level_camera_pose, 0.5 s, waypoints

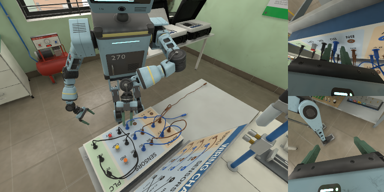R -478 1031 767, 68 73 -6, -14 5 -99, 110. L -73 607 426, 3 78 -62, 100 0 5, 29. Base. Camera 1512, 2 69 73, 100 -3 0
R380758442568573494486505401110 L482652356503578438600500505029 B500500500

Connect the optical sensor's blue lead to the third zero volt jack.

L499643376516585449597476491039
